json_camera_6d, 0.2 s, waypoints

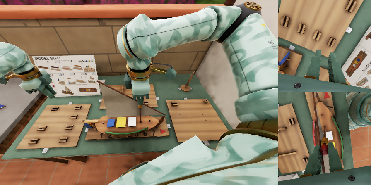R 5 26 358, 2 65 76, 5 76 -65, 15. L -451 10 481, 0 66 75, -25 -73 64, 16. Base. Head -24 49. Camera 568, 0 -66 -75
{"right": {"position": [0.005, 0.026, 0.358], "rotation": [0.998, -0.057, 0.017, 0.055, 0.755, -0.653], "gripper": 0.015}, "left": {"position": [-0.451, 0.010, 0.481], "rotation": [-0.967, 0.189, -0.170, -0.254, -0.726, 0.639], "gripper": 0.016}, "base": [0.000, 0.000, 0.000], "head": [-0.421, 0.850]}

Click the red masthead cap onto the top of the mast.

{"right": {"position": [0.005, 0.029, 0.361], "rotation": [0.999, -0.046, 0.019, 0.047, 0.756, -0.652], "gripper": 0.000}, "left": {"position": [-0.451, 0.010, 0.481], "rotation": [-0.971, 0.177, -0.160, -0.239, -0.727, 0.643], "gripper": 0.016}, "base": [0.000, 0.000, 0.001], "head": [-0.409, 0.849]}
